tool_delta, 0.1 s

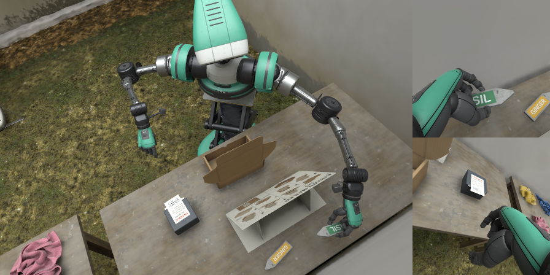R -387 1099 643, 0 100 1, 15 1 -99, 36, tips 15 11 124, 15 81 125, 7 43 74, -10 41 66, -22 39 60. L 346 1102 255, -48 85 -21, -40 1 92, 17, tips 16 -27 124, 20 -73 126, 7 -45 62, -10 -43 56, -22 -42 51. Base. Camera 2049, -11 84 53, 99 13 0

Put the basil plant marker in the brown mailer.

R500500500500500500501t500501500i500500500m500501500l500500500 L552509457498499502485t504464485i501537485m500500500r499499500l500501500 B500500500
